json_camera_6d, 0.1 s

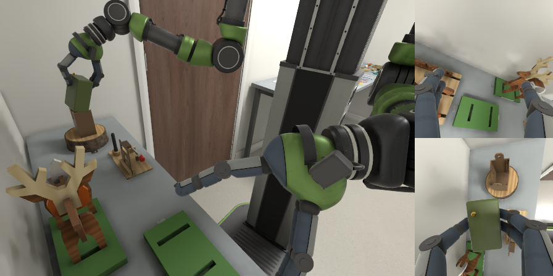R -406 -177 675, -45 78 45, 61 -10 78, 40, tips 0 -28 145, 12 29 147, -12 29 147. L 23 111 236, -74 68 1, -64 -71 30, 126, tips 0 75 145, 12 -74 147, -12 -74 147. Base. Camera 1312, 5 -85 -52
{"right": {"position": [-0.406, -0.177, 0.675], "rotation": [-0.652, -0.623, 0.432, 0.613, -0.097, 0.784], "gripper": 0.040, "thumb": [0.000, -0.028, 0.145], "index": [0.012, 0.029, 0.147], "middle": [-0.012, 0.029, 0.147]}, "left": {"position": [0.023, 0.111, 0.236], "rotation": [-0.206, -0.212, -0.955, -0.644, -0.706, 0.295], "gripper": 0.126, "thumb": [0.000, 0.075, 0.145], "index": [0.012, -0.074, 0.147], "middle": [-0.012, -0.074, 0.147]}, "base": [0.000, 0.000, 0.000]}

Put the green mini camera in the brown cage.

{"right": {"position": [-0.446, -0.215, 0.702], "rotation": [-0.616, -0.629, 0.474, 0.718, -0.203, 0.666], "gripper": 0.025, "thumb": [0.000, -0.002, 0.135], "index": [0.012, 0.006, 0.140], "middle": [-0.012, 0.006, 0.140]}, "left": {"position": [0.023, 0.111, 0.236], "rotation": [-0.206, -0.212, -0.955, -0.644, -0.706, 0.295], "gripper": 0.126, "thumb": [0.000, 0.075, 0.145], "index": [0.012, -0.074, 0.147], "middle": [-0.012, -0.074, 0.147]}, "base": [0.000, 0.000, 0.000]}
